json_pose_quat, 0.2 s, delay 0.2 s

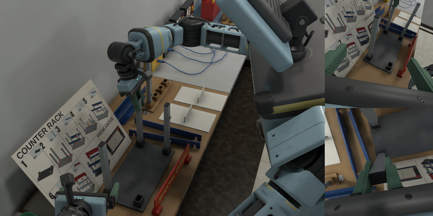R 506 -148 210, -25 7 -97, 25 97 0, 22. L 551 266 264, 5 -91 -40, -100 -5 -1, 110. Base. Camera 294 826 986, 10 -78 -62, -99 -13 -1
{"right": {"position": [0.506, -0.148, 0.210], "rotation": [0.131, -0.127, -0.983, -0.017], "gripper": 0.022}, "left": {"position": [0.551, 0.266, 0.264], "rotation": [0.374, 0.606, -0.579, 0.398], "gripper": 0.110}, "base": [0.000, 0.000, 0.000]}

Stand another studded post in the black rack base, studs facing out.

{"right": {"position": [0.506, -0.148, 0.208], "gripper": 0.042}}
